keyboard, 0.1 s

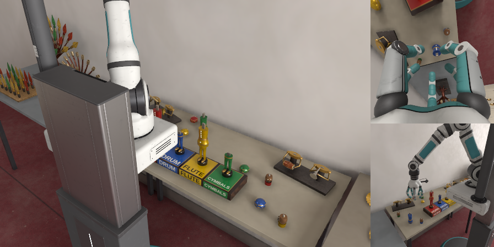R -269 669 1319, 1 100 0, -93 1 36, 62, tips 0 -39 146, 37 -12 146, 23 32 147, -23 31 146, -37 -12 147. Base. Camera 905, 0 53 85, 100 0 0

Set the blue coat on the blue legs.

> a12 f20 w9
